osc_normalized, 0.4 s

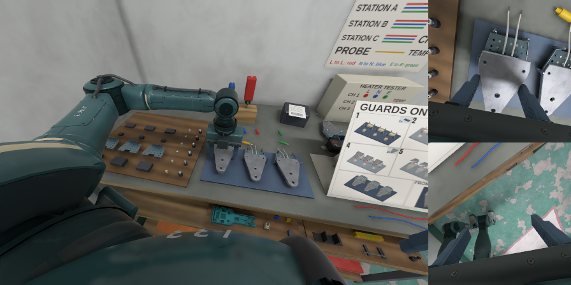R 346 -319 110, 0 0 -100, 0 -100 0, 110. L 421 183 63, 2 1 -100, 33 -94 0, 70. Base. Head 29 43. Camera 102 41 450, 64 36 -68, 49 -87 0

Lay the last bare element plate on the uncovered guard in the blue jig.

[0.000, 0.000, 0.000, 0.000, 0.000, 0.000, -1.00, 0.000, -0.001, -0.063, 0.000, 0.000, 0.000, -0.06, 0.000, 0.000, 0.000, 0.000, 0.000]
